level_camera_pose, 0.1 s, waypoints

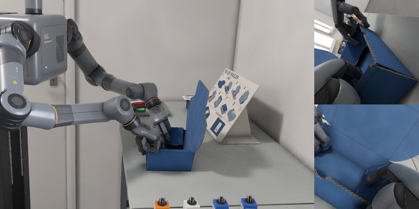R -3 541 1288, 3 98 18, 100 -5 8, 25, tips 23 29 122, 28 97 124, 6 44 74, -13 41 66. L 60 558 1494, 44 90 -6, -12 12 99, 34, tips 17 -22 123, 26 -73 125, 6 -72 124, -13 -42 60. Base. Camera 600, 1 27 96, 100 -5 0
R499635572503598518600495508025t500500500i500500500m500500500r500500500 L515639624544590494488512599034t500500500i500500500m500500500r500500500 B500500500

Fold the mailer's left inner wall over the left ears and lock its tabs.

R499639573501598519600497508025t500501500 L516640624544590494488512599020t500493499i500507499m500503500r500501504
